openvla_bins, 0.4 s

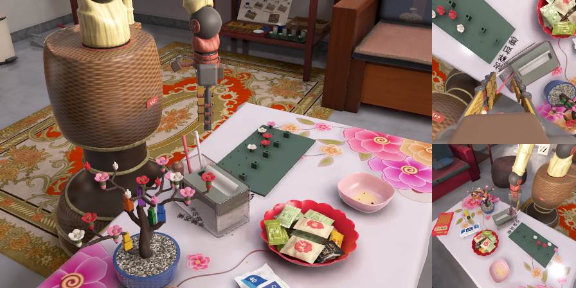R -26 -70 1302, 0 86 51, 12 51 -85, 39. Base. Camera 855, -1 -86 -51

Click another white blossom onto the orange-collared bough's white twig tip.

170 120 190 128 120 124 75 128 128 128
